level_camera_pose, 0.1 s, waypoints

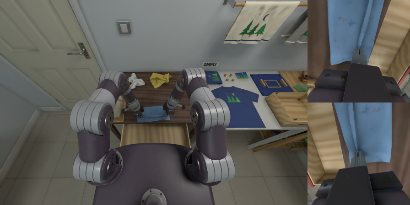R 92 827 419, -21 97 -8, -9 7 99, 2. L -93 826 406, 22 98 -3, 9 -5 -99, 2. Base. Head 0 57. Camera 1631, 0 84 54, 100 0 0
R523707355479597492491507599002 L477706352522598497509495401002 B500500500 E500500

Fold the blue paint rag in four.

R523706354481595475491524597000 L477705351523595481509478403000 E505500
